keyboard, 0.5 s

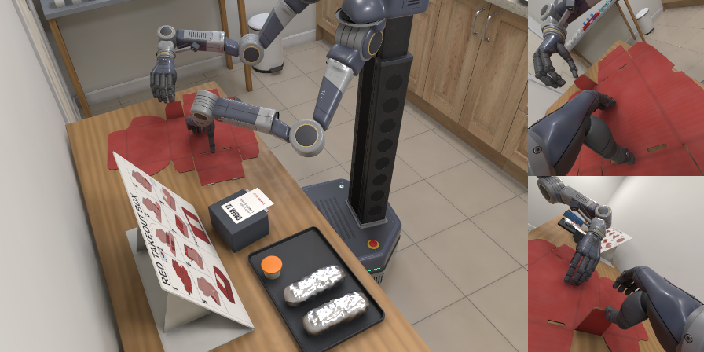R -367 824 1311, 1 85 -52, 3 -52 -85, 40, tips 17 26 123, 21 80 125, 4 80 125, -12 81 122, -27 83 109. L -241 901 1177, -3 100 2, 37 3 -93, 96, tips 15 11 123, 21 -104 125, 4 -106 125, -12 -107 122, -28 -104 103. Base. Camera 916, -4 67 74, 100 6 0

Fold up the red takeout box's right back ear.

R> d11 f22 s43 z10 thumb -2 -10 2
